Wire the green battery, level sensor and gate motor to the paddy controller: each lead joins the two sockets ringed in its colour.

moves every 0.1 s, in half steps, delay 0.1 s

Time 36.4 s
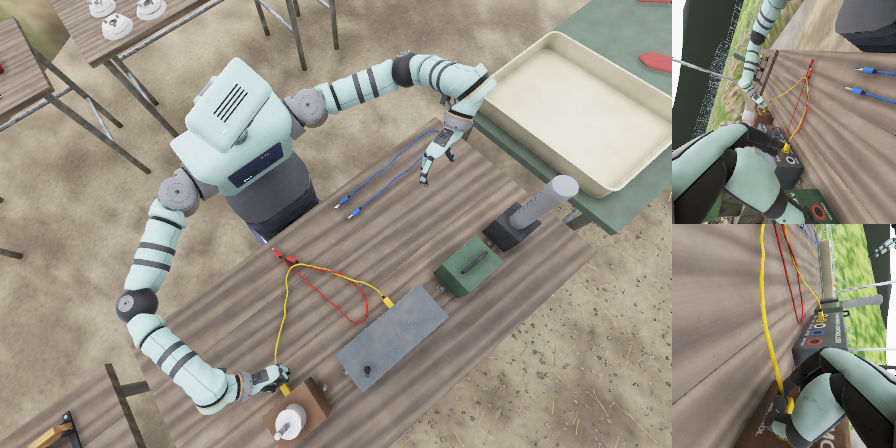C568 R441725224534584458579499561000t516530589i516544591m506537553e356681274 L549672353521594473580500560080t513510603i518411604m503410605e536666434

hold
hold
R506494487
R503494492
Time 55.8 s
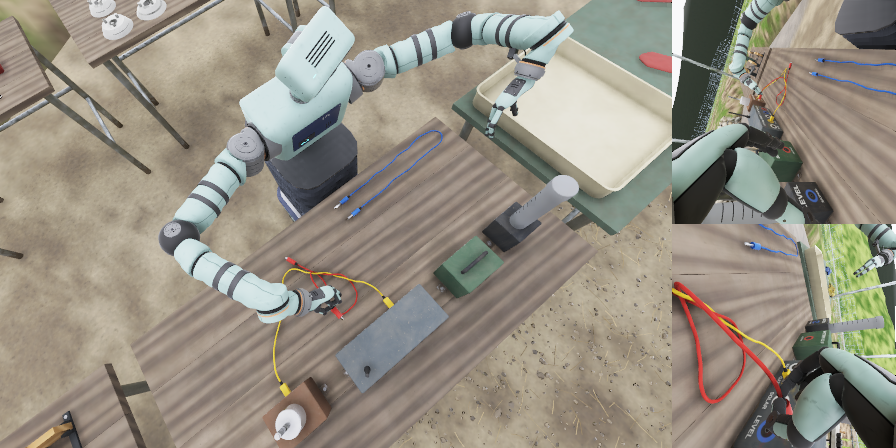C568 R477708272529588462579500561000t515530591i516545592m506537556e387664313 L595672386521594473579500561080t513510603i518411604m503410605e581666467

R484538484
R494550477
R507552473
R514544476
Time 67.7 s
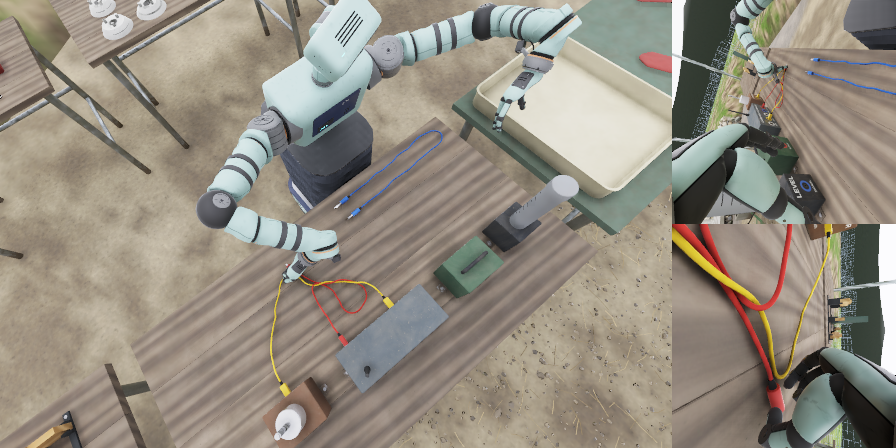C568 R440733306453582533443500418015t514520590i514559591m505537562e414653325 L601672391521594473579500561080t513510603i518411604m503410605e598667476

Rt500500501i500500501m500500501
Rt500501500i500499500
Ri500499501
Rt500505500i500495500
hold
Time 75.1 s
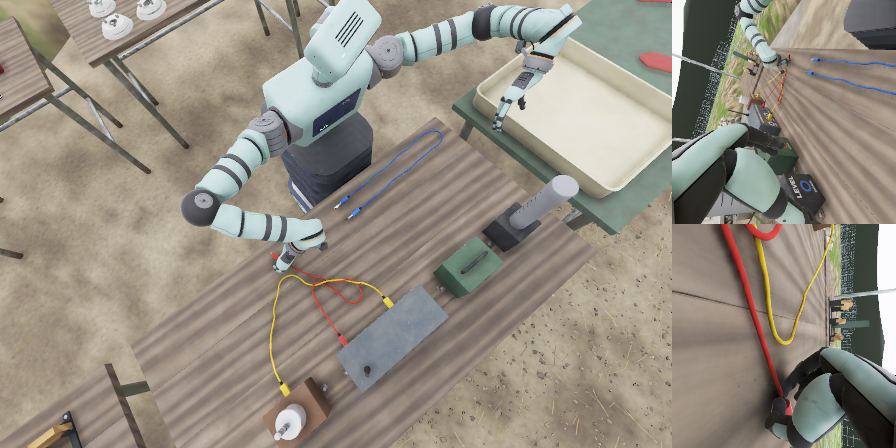C568 R431735313451582529449500414000t515530590i516545592m506537558e403656328 L601672391521594473579500561080t513510603i518411604m503410605e598667475

R499496502i500497499
R499486502
R499474502
R499464502
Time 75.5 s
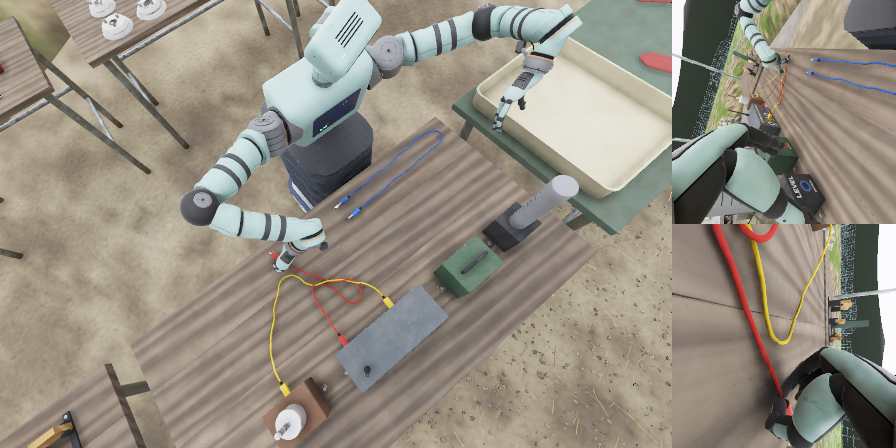C568 R431733313451582529449500414000t514529590i516545592m506537556e402655329 L601672391521594473579500561080t513510603i518411604m503410605e598667475

R498456503
R499444502
R499432502i501496498
R503424502500496500500t501505498i501495497m500500499
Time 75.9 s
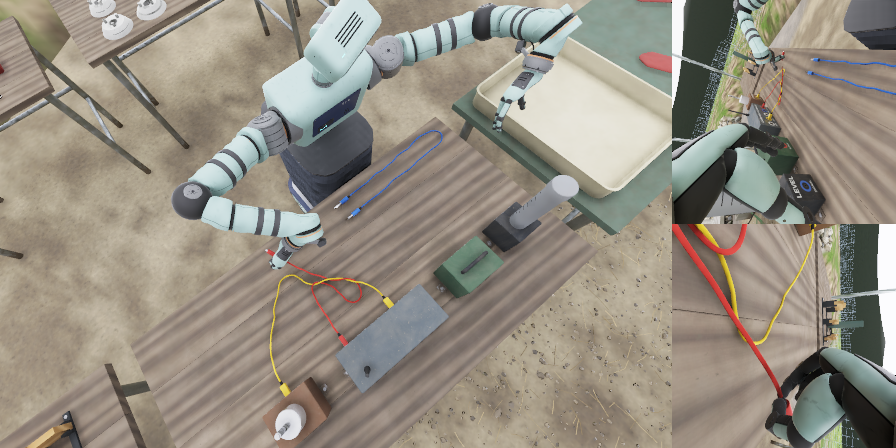C568 R431724314451582529449500414000t514529590i516545592m506537556e399652332 L601672391521594473579500561080t513510603i518411604m503410605e598667475

R514424505500490500500
R538436512500474500500t501506498i501494497m500501498
R565454519498456499500t500507497
R580474522498446499500t501507497i502493496m500501498
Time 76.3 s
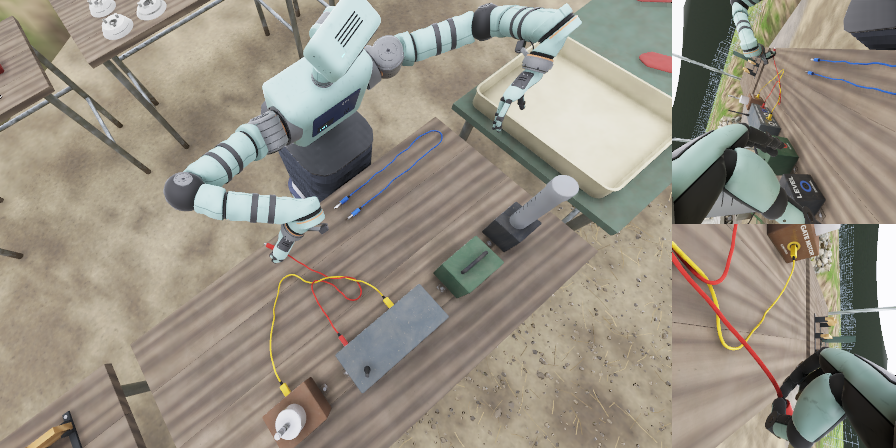C568 R437708315448583521463501407000t515530591i516545592m506537554e397647335 L601672391521594473579500561080t513510603i518411604m503410605e598667475

R586490524500442500500
R588498525501440498500i501493496
R588498525501440496500
R586498524501440496500e546518476
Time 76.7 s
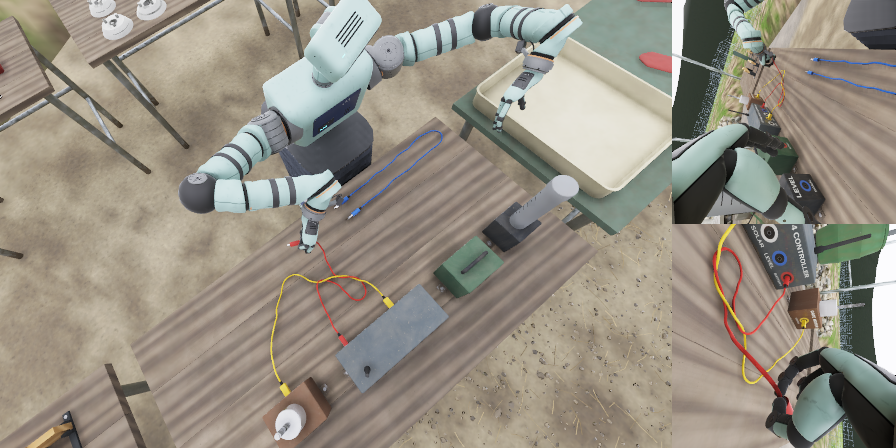C568 R456706319444583496507500400000t515530590i519544592m506538553e408643331 L601672391521594473579500561080t513510603i518411604m503410605e598667475

R586500524501440496500e543522477
R586500524502438497500
R587498522502438497500
R586498524502438497500
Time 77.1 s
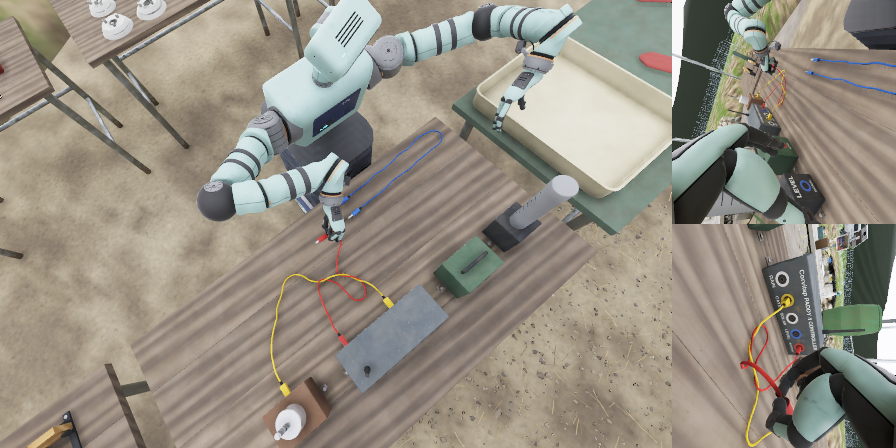C568 R476706323453584472551500414000t514530590i518544592m506538553e418646327 L601672391521594473579500561080t513510603i518411604m503410605e598667475

R584500522503438495500
R584500520503438495500
R584498520502440497500
R584498520502440497500
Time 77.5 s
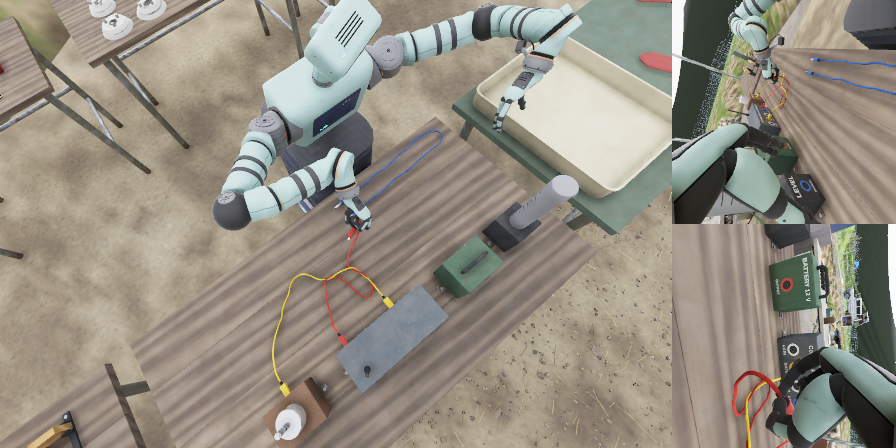C568 R496706328471585456584501446000t514530590i518544592m506538553e424652324 L601672391521594473579500561080t513510603i518411604m503410605e598667476

R584500520502438497500
R584498520502438497500
R584498520504438498500
R583498517504438498500
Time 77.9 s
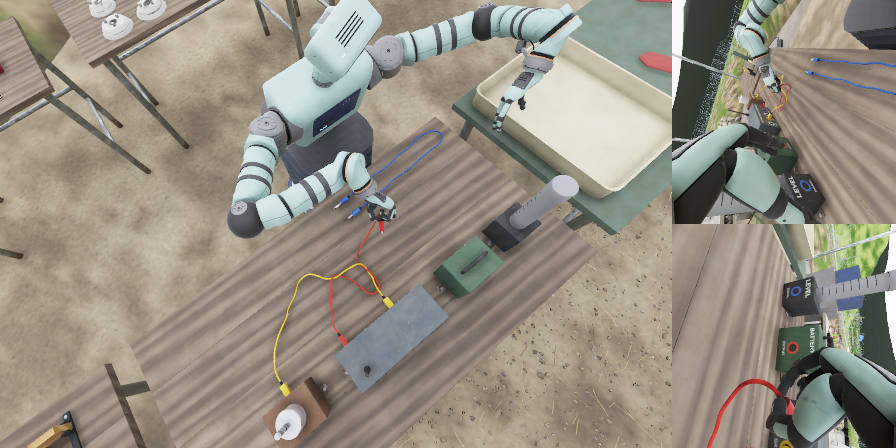C568 R516706332494586449599501490000t514530590i518544592m506538553e430659321 L601672391521594473579500561080t513510603i518411604m503410605e598667476

R583498517502438497500
R585500515502438497500
R584504512504438498500
R582516501504446498500
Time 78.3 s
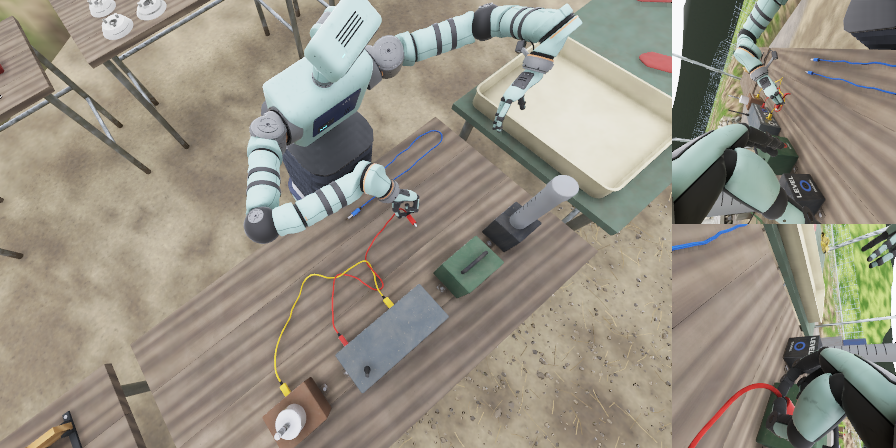C568 R536706336517587453593501536000t514530590i518544592m506538553e438666319 L601672391521594473579500561080t513510603i518411604m503410605e598667476

R574528488502458497500
R558540477501474498500
R542546468501488498500
R530548465500494497500
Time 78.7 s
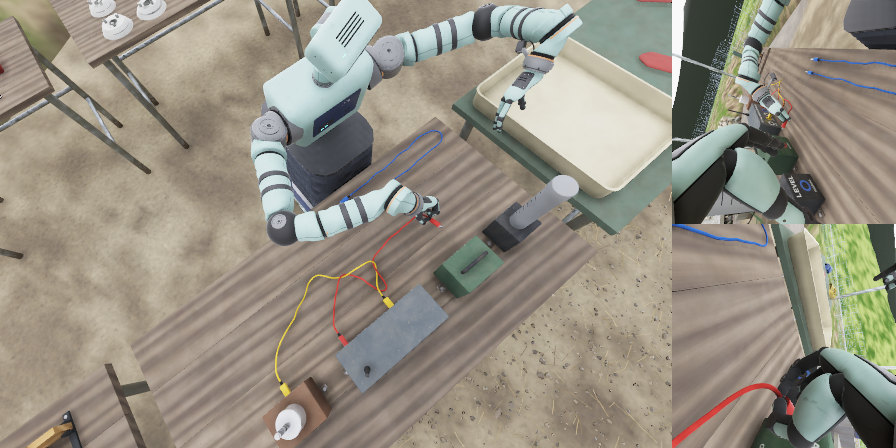C568 R550712334528588461581501559000t514530590i518544592m506538553e449675320 L602672391521594473579500561080t513510603i518411604m503410605e598667476

R524548463
R518540471
R513526482
R504512491
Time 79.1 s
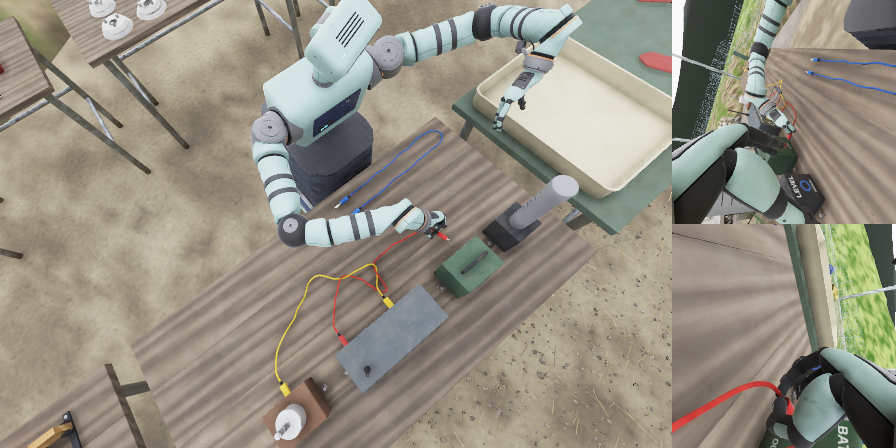C568 R557723327530588462579500561000t514530590i518544592m506538553e454683321 L601672391521594473579500561080t513510603i518411604m503410605e598667476

Rt501505498i499495497
Rt501503499i499497498m500500501
Rm500499502
hold
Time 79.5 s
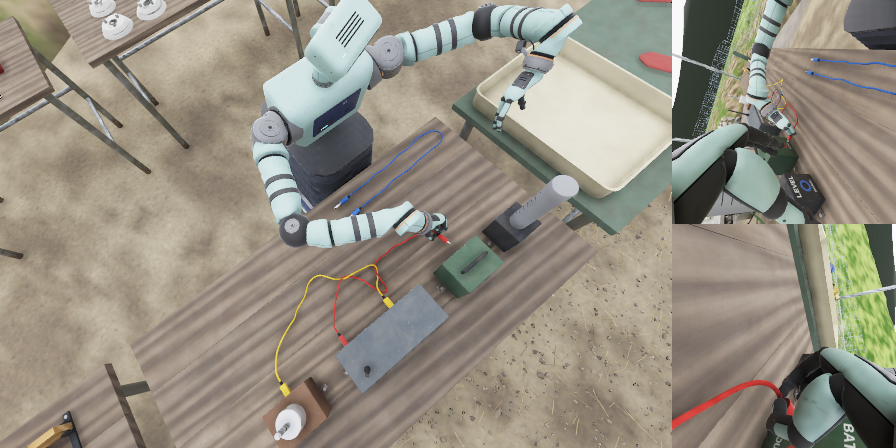C568 R557724326530587461579500561000t514530590i516545592m506538553e454684322 L601672391521594473579500561080t513510603i518411604m503410605e598667476

Rm500499502
R498496496502502501500
R499496492503506502500
R499496487503508502500
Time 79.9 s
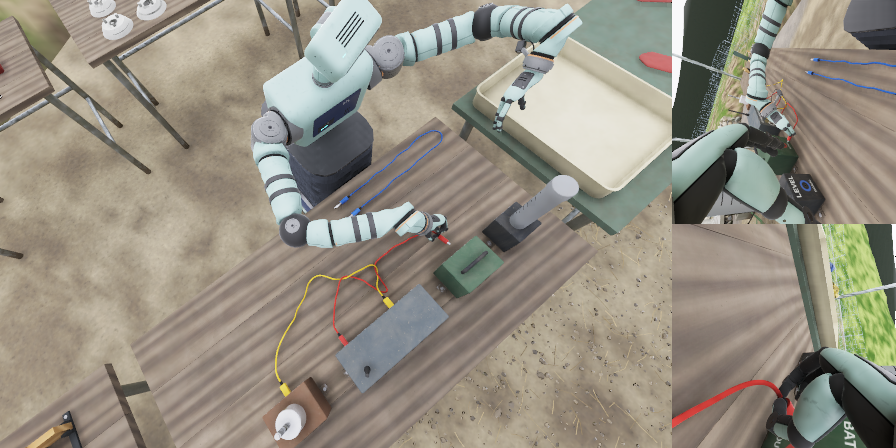C568 R557724325529588462580500560000t514530591i516545592m506537555e454684322 L601672391521594473579500561080t513510603i518411604m503410605e598667476

R498496482505510503500
R499496480505512503500
R498496482505510503500
R500498483503508502500
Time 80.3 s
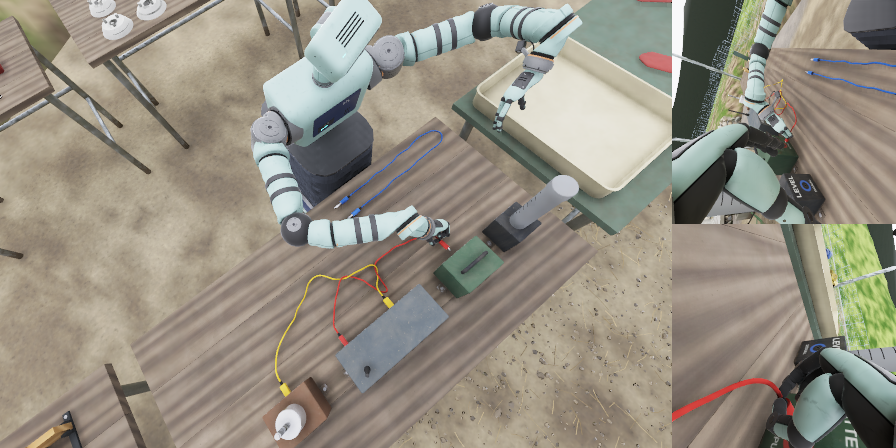C568 R558724321524590463584500554000t514530591i516545592m506537556e456683322 L601672391521594473579500561080t513510603i518411604m503410605e598667476

R500498486502506501500
R500496490502504501500
R502496494
R502496494
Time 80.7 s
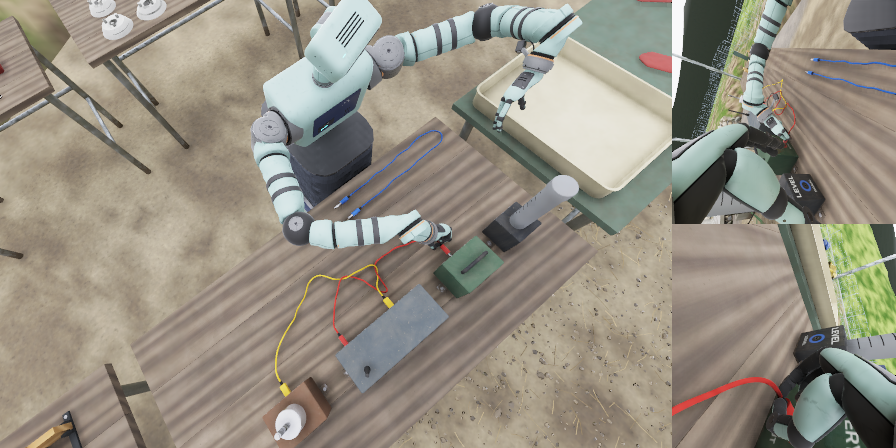C568 R558724318520591464586501550000t514530591i516545592m506537556e457683322 L601672391521594473579500561080t513510603i518411604m503410605e598667476

R502496494
R502496497
hold
R498498499t501504498i501495497
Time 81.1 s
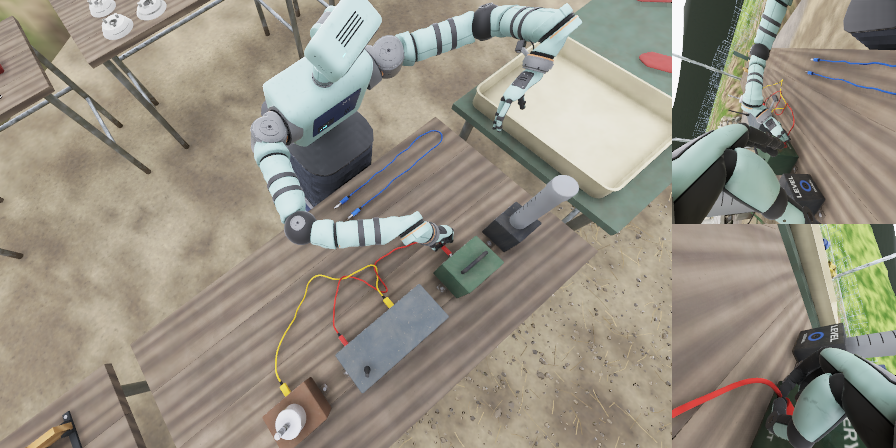C568 R559724317520591464586501550000t514530590i516545592m506537556e458683323 L601672391521594473579500561080t513510603i518411604m503410605e598667476

Rt501505498m500501499
Rt501506498i501494497m500501498
Rt501506497i501493496
R500496497t501507497m500500498
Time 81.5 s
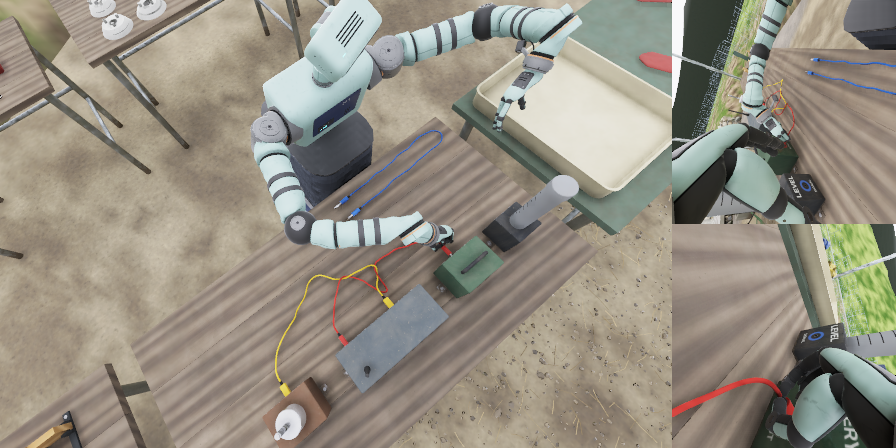C568 R559724317521591464586501550000t515530590i517545592m506538554e458683323 L601672391521594473579500561080t513510603i518411604m503410605e598667476

R503496492
R505498489
R505498486
R505498486
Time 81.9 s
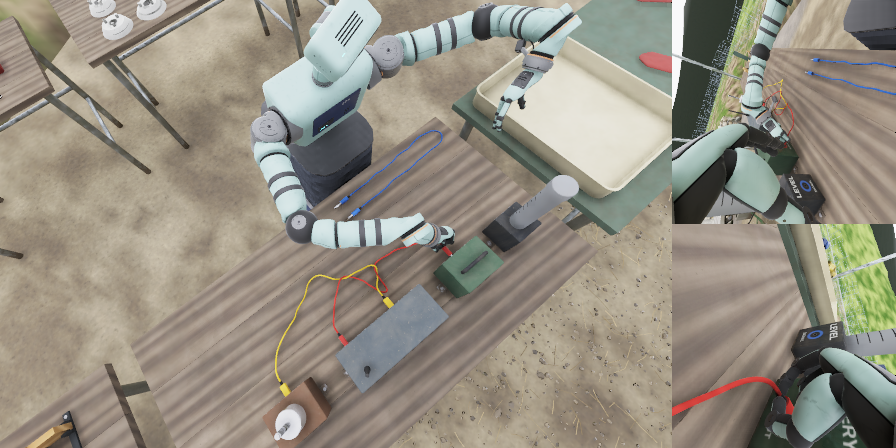C568 R560724316521591464586501551000t516530590i518544592m506538553e459684323 L601672391521594473579500561080t513510603i518411604m503410605e598667476

R507498483
R507500483
R507498483
hold
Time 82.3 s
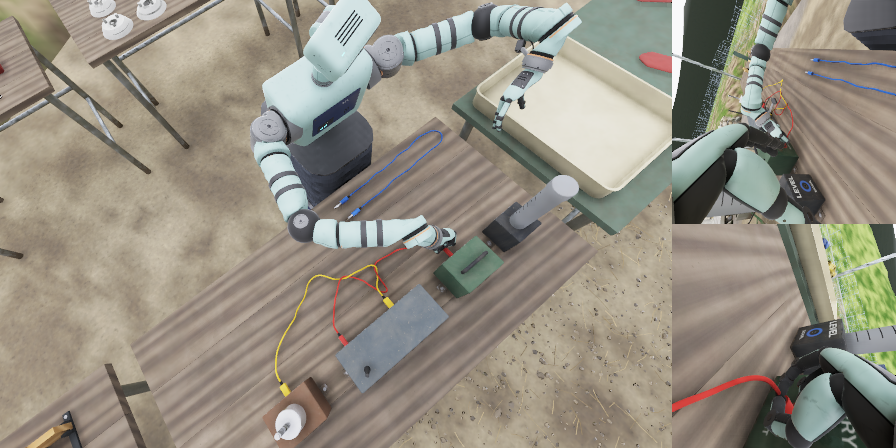C568 R561724314521591464586501551000t516530590i518544591m506537553e460684324 L601672391521594473579500561080t513510603i518411604m503410605e598667475

R505498482
R503498485
R501498491e503492500
R499498494
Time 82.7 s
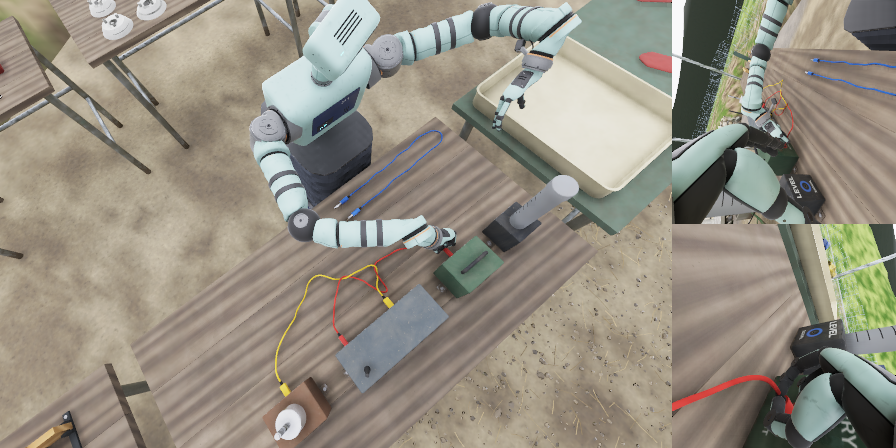C568 R561724314521591464586500551000t517530590i518544591m506537553e461685324 L601672391521594473579500561080t513510603i518411604m503410605e598667475

R497498498
R494498501
hold
R497496500
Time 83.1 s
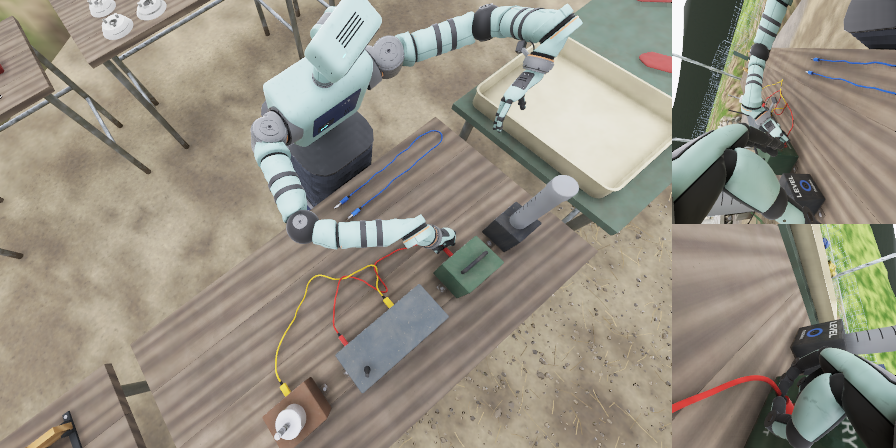C568 R561724315521591464586500550000t516530590i518544592m506537553e460683323 L602672391521594473579500561080t513510603i518411604m503410605e598667475

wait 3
R496498499 Li499500500m500507500
Li497500500m500525495
Li496500500m501545478
Li496500500m502545461
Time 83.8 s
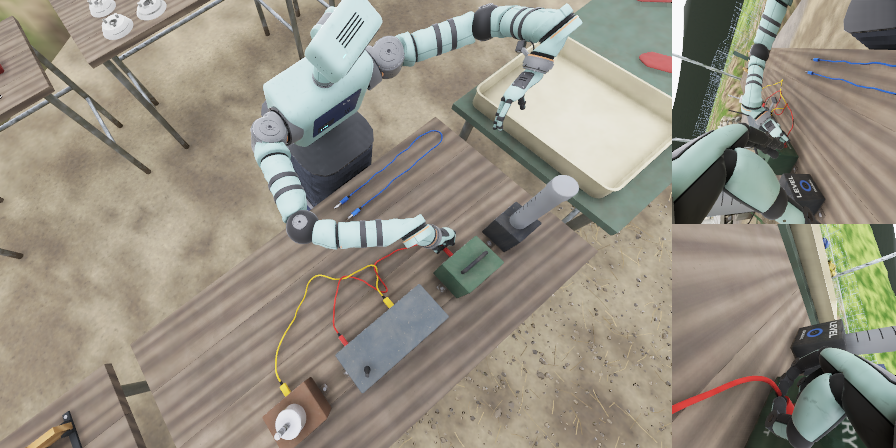C568 R560724315521591464586501550000t515530590i518545592m506537553e459683323 L602672391521594473579500561080t513510603i517411604m503419605e598667475

Lm501529463
Lm500510477
Lm501502494
Lm500500497
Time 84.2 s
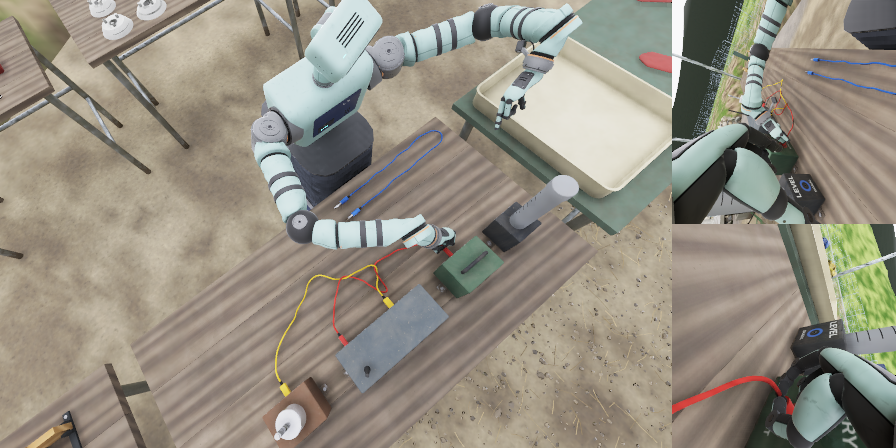C568 R560724315521591464586501550000t515530590i518545592m506537553e459683323 L602672391521594473579500561060t513510603i513412604m505463566e598667476

L493498500500502500500t500499500i500499500
Rt500502499i499497498m500500502 L478504497498508499500
Rt499495500i498506499m500500505 L457510492497514498500t500497501i500502501
Rt499491501i497512500m500499509 L435520489497524498500
